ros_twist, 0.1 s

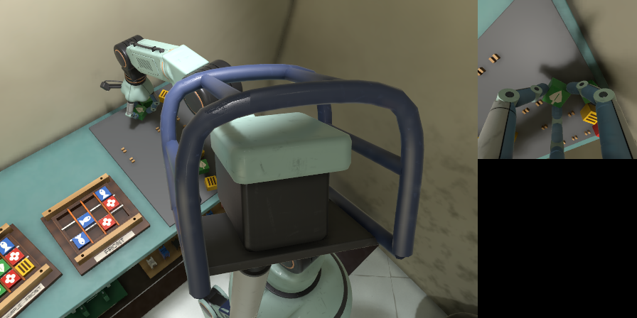R 620 12 64, 1 0 -100, 44 -90 1, 35, tips 0 -25 146, 23 12 146, -23 12 146. Base. Camera -106 386 1132, 32 -41 -85, -64 -76 12

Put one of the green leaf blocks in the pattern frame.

twist: {linear: {x: -0.053, y: 0.103, z: 0.106}, angular: {x: 0.00, y: -0.01, z: 0.33}}
gripper: {position: 0.020}
thumb: {thumb_x: 0.000, thumb_y: 0.000, thumb_z: 0.000}
index: {index_x: 0.000, index_y: 0.000, index_z: 0.000}
middle: {middle_x: 0.000, middle_y: 0.000, middle_z: 0.000}
cmd_vel: {linear: {x: 0.000, y: 0.000}, angular: {z: 0.00}}
